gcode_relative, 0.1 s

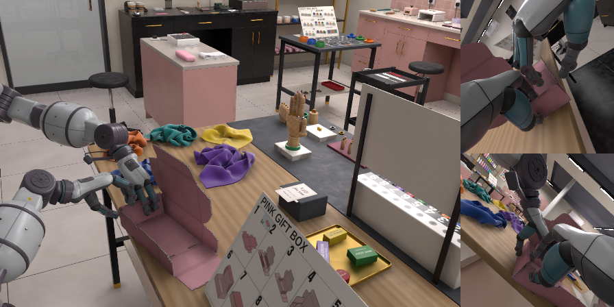R 437 33 83, 55 -6 -83, 82 19 53, 36, tips 22 30 153, 30 86 154, 6 86 154. L 519 66 38, 21 -14 -97, -23 95 -19, 17, tips 22 -41 152, 30 -78 154, 6 -78 153. Base. Camera 223 -1066 794, 42 80 -44, 89 -45 3

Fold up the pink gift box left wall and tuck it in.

T1 G91 G1 X0.2 Y0.1 Z0.5 A0.0 B0.0 C0.0 S35.8
T2 G91 G1 X-0.8 Y0.0 Z0.3 A0.0 B0.0 C0.0 S1.6
T2 M100 (thumb) -0.1 -1.0 0.0
